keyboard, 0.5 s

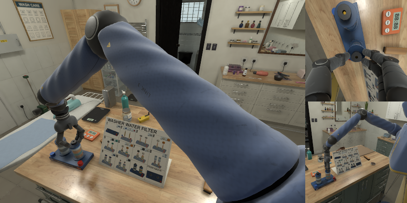R -465 619 579, -1 100 0, 58 0 82, 34, tips 0 -29 177, 15 27 178, -15 27 178. Base. Camera 781, 0 51 86, 100 0 0

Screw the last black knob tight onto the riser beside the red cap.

> f4 q24 x8 thumb 0 7 -1 index 0 -4 -1 middle 0 -5 -1
